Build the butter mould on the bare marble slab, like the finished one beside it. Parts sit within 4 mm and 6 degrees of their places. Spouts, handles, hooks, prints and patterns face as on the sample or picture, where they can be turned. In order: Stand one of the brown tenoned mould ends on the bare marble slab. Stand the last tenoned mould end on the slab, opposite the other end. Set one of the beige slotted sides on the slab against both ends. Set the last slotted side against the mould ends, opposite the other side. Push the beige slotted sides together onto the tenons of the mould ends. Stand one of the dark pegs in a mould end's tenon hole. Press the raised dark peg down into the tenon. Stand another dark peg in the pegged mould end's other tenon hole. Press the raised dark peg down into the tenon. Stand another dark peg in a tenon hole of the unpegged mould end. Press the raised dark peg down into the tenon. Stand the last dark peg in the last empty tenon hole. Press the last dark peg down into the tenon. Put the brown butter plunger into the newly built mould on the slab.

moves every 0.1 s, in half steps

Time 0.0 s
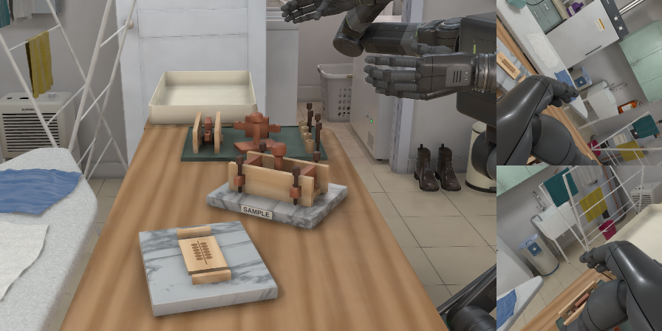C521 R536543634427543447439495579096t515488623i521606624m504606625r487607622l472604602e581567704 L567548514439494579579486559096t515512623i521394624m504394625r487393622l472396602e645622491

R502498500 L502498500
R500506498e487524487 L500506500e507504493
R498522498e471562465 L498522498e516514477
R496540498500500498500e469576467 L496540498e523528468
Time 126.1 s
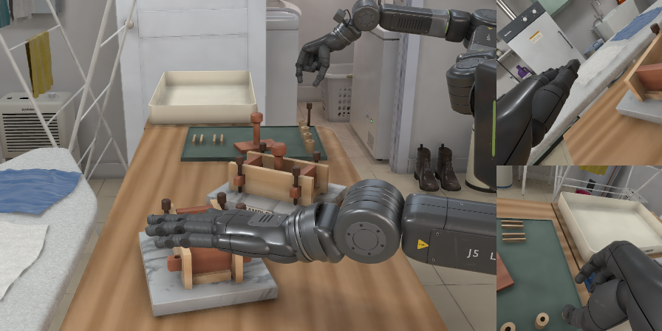C521 R544589650475595482422492562019t515523624i515571626m507543574r490540566l479540559e652554632 L494601418455587518581549467029t555396574i526359601m504345600r483355597l460377585e609572378

R518538574493522498500
R513540548496514499500
R506540525499508498500
R503528510
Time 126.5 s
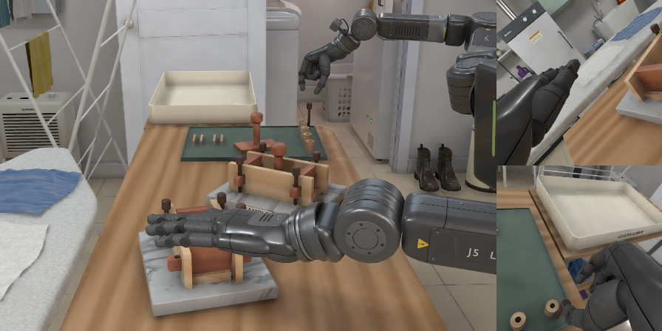C521 R546597659475595481428495569019t515523624i515571626m507543574r490540566l479540559e653556632 L494601418455587518581549467029t555396574i526359601m504345600r483355597l460377585e609572378

R500514500500502500500
hold
R501498498
hold
R501502498 L501500504
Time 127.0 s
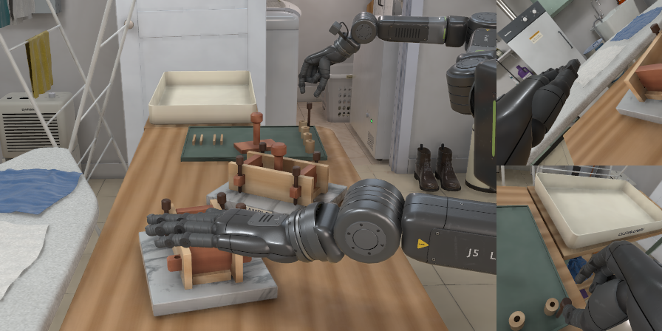C521 R546598659474595481428494570019t515523624i515571626m507543574r490540566l479540559e653556632 L494601418455587518581549467029t555396574i526359601m504345600r483355597l460377585e609572378

R501514496501500498500 L501500523500504500500
R502526493 L501498546500508500500
R501530496 L500498567500510500500
R501530498 L499500580500512500500
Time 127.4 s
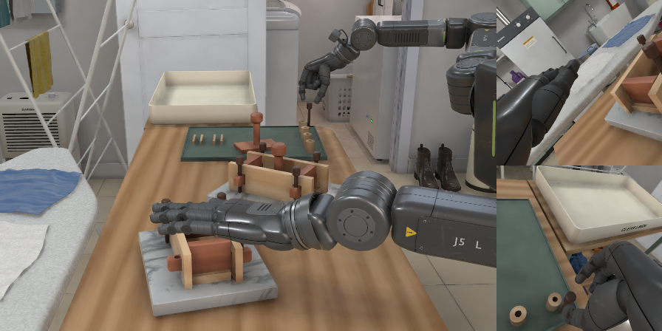C521 R546603659475595482428495570019t515523624i515571626m507543574r490540566l479540559e653556632 L494601428456587520579549463029t555396574i526359601m504345600r483355597l460377585e607572380

R501524498 L499500594500514500500e468488520
R501516498 L502500602500516500500e462486526
R499506498 L502500608500516500500
L502502608500516500500
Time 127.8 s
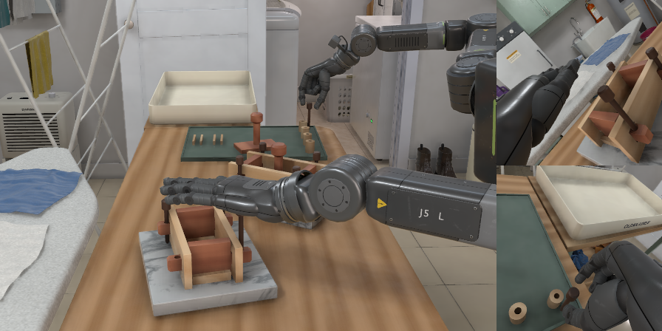C521 R546607659475595482428495570019t515523624i515571626m507543574r490540566l479540559e653556632 L494601449458587524575548455029t555396574i526359601m504345600r483355597l460377585e599570384

L501510600500516500500
R501496498 L500514590502514499500
L500522575502512499500e466506531
L501528558500508500500e472506525
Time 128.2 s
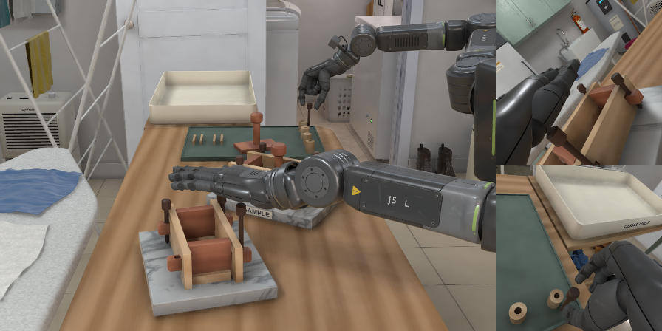C521 R546607659475595482428495570019t515523624i515571626m507543574r490540566l479540559e653556632 L494605466461588528571548448029t555396574i526359601m504345600r483355597l460377585e592571391

L502534533e484512515
L502534512501502502500e494518506
L500530500
L501526496
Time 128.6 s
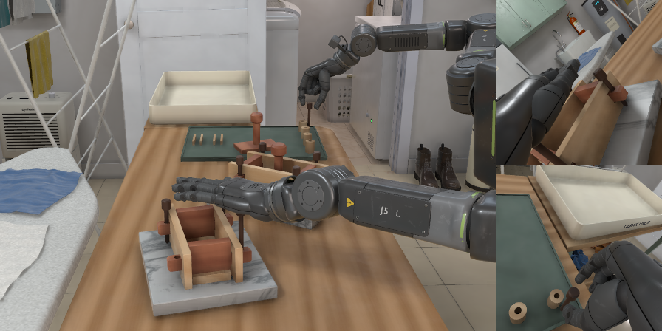C521 R546606659475595482428495570019t515523624i515571626m507543574r490540566l479540559e653557632 L494611469461587529570549447029t555396574i526359601m504345600r483355597l460377585e590574393

L499516496
L499512496
L499518496
L499528496
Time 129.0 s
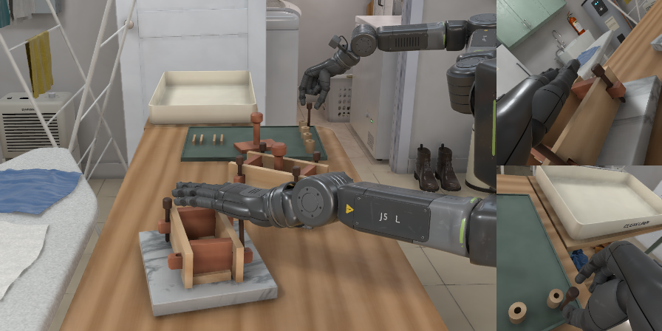C521 R547607659475595482428495570019t515523624i515571626m507543574r490540566l479540559e653557632 L494613469460587528569549447029t555396574i526359601m504345600r483355597l460377585e589575393

L499534496
L499538496
L499538496
L499538496
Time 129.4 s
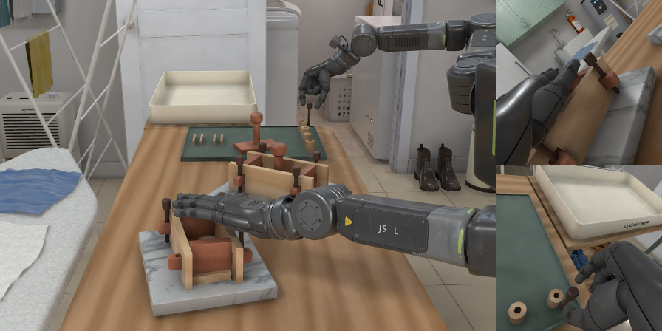C521 R547607659475595482428495570019t515523624i515571626m507543574r490540566l479540559e653557632 L494618468460588528570548447029t555396574i526359601m504345600r483355597l460377585e589578393

L499538496
L499536498
hold
hold
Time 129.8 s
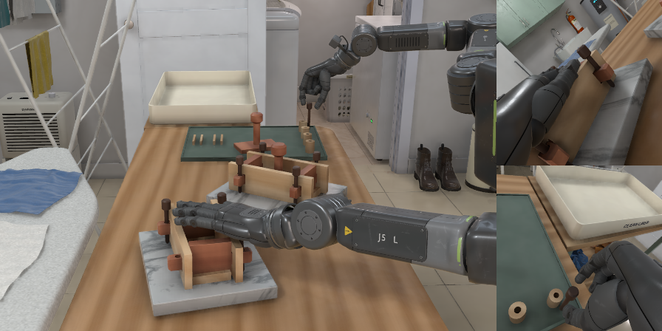C521 R547606659475595482428495570019t515523624i515571626m507543574r490540566l479540559e653557632 L494621468460588528569548447029t555396574i526359601m504345600r483355597l460377585e589580394

hold
hold
L499518498504500499500
R497498497
R496498493
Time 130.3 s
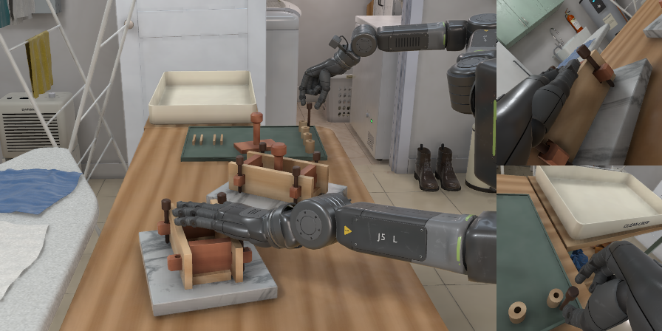C521 R547607659475595482428495570019t515523624i515571626m507543574r490540566l479540559e653557632 L494621468461588528570548447029t555396574i526359601m504345600r483355597l460377585e589580394

hold
R496498495
R497498497
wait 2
Rt500503500i500495499
Rt500504500i500494499
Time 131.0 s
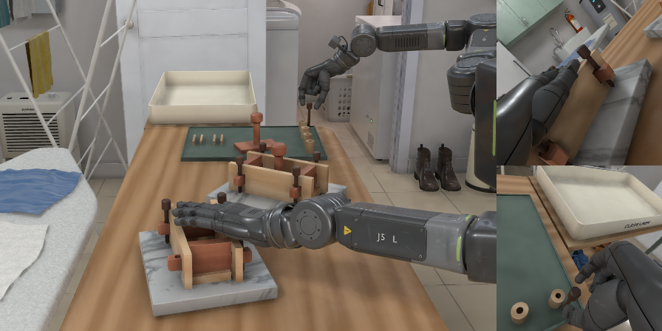C521 R546607658475595482428495570018t515524624i515570626m507543574r490540566l479540559e653556632 L493621468461588528570548447029t555396574i526359601m504345600r483355597l460377585e589579394

Rt500504500
Rt500504500i500496500
Rt500503500
Rt500503500i500497500
Rt500504500i500496500
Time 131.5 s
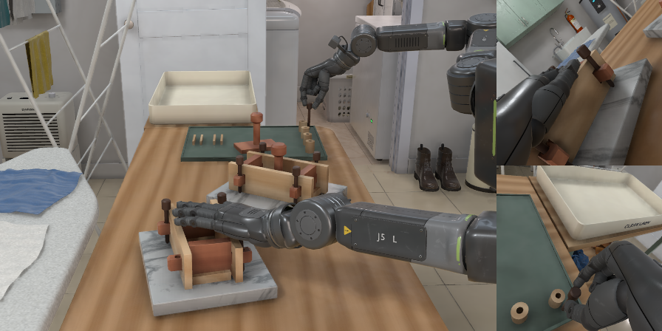C521 R546607658475595482428495570008t515530624i516563625m507543574r490540566l479540559e653556632 L493621468461588528570548447029t555396574i526359601m504345600r483355597l460377585e589579394

hold
Rt499504500i500496500
Rt499504500i500496500
Rt500502499i500498499
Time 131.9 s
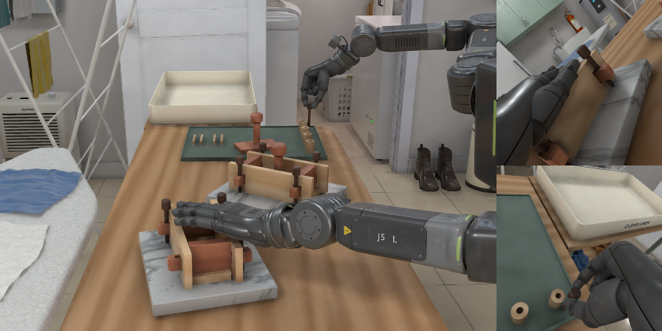C521 R546606658475595482428495570004t515533625i515560626m507543574r490540566l479540559e653556632 L493621468461588528570548447029t555396574i526359601m504345600r483355597l460377585e589579394

Rt501506498i501494498m500500498r500500498l500500499
Rt502511496i502489496m500500497r500500497l501500497
Rt502512496i502489496m500500497
R497492497i502488496m500500497r500500497
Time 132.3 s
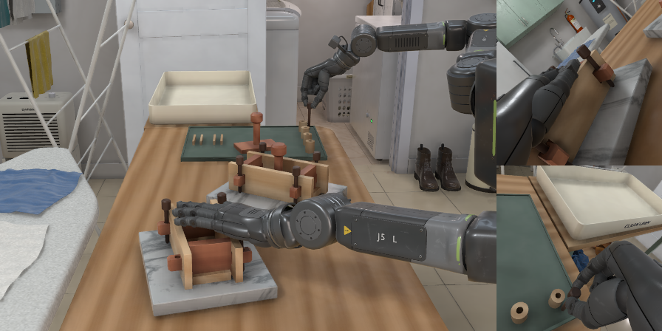C521 R546607658475595482428495570003t516534624i516559625m507543572r490540563l479540557e653556632 L493621468461588528570548447029t555396574i526359601m504345600r483355597l460377585e589579394

R497468497t501511497m500500497r500500497l500500498 L499512498
R496440495m500500497l500500498 L500506500502500499500
R496420487i502489496m500500497r500500497l500500498 L500502500500500500500
R491416469500496500500m500500497l500501498e494490500 L501492502501500502500
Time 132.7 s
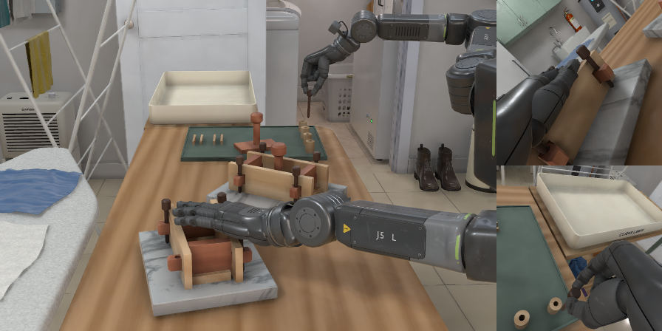C521 R546595657475595482428495570003t516533624i516559625m507544568r490540560l479540554e653554632 L494621469461588527570547446029t555396574i526359601m504345600r483355597l460377585e589579394

R480424441500492500500m500500497r500501497l500501498 L500470500
R470436415500490500500 L501444496
R465450398500490500500m500500497l500501498 L500422479501496502500e512456486
R464462394500488500500r499501498 L501420456500492500500
